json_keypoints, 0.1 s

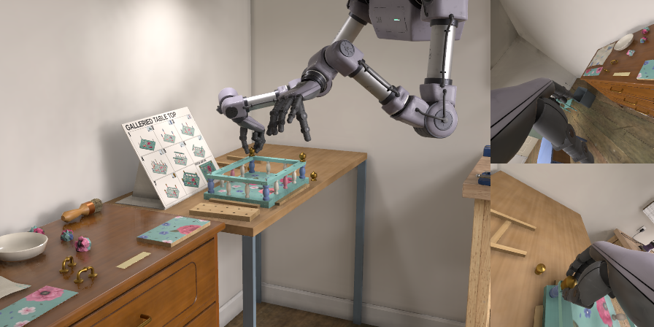R 378 -499 109, 0 0 -100, -94 -35 0, 20, tips 14 29 124, 22 64 125, 5 64 125, -12 43 56, -28 40 51. L 465 288 316, 12 34 -93, -88 -40 -26, 96, tips 15 12 123, 26 -105 124, 5 -106 125, -16 -106 122, -40 -102 103. Base. Camera 910 1766 604, -21 -95 -23, -98 22 -1
{"right": {"points": [377.9, -499.0, 228.9, 397.2, -492.4, 109.0, 359.6, -506.2, 108.9], "thumb": [14.2, 29.0, 124.4], "index": [22.0, 64.3, 125.2], "middle": [5.0, 63.7, 125.2], "ring": [-11.8, 43.2, 55.5], "little": [-27.7, 40.0, 51.0]}, "left": {"points": [451.0, 248.1, 427.7, 414.4, 265.0, 300.7, 516.3, 311.8, 330.5], "thumb": [15.0, 12.0, 123.1], "index": [25.9, -105.4, 124.4], "middle": [5.0, -106.2, 125.3], "ring": [-16.1, -106.3, 121.7], "little": [-39.7, -102.0, 103.2]}, "base": [0.0, 0.0, 0.000]}

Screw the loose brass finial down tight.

{"right": {"points": [379.6, -500.3, 228.9, 398.2, -492.8, 108.8, 359.9, -508.0, 109.0], "thumb": [14.5, 28.5, 124.3], "index": [21.9, 64.5, 125.2], "middle": [5.0, 63.9, 125.0], "ring": [-11.7, 43.2, 55.6], "little": [-27.5, 40.1, 51.0]}, "left": {"points": [451.2, 247.6, 427.7, 414.6, 264.5, 300.6, 516.5, 311.3, 330.5]}, "base": [0.1, -0.2, 0.000]}
